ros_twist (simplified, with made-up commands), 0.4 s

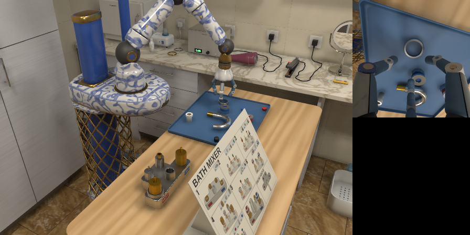R 423 266 66, -1 -1 -100, 97 -23 -1, 67, tips 0 -41 147, 36 21 147, -36 20 146. Base. Camera 959 -1096 810, -44 74 -52, 86 50 -2

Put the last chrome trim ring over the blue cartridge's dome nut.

twist: {linear: {x: -0.004, y: 0.053, z: -0.055}, angular: {x: 0.01, y: 0.00, z: 0.12}}
gripper: {position: 0.067}
thumb: {thumb_x: 0.000, thumb_y: 0.000, thumb_z: 0.000}
index: {index_x: 0.000, index_y: 0.000, index_z: 0.000}
middle: {middle_x: 0.000, middle_y: 0.000, middle_z: 0.000}
cmd_vel: {linear: {x: 0.000, y: 0.000}, angular: {z: 0.000}}
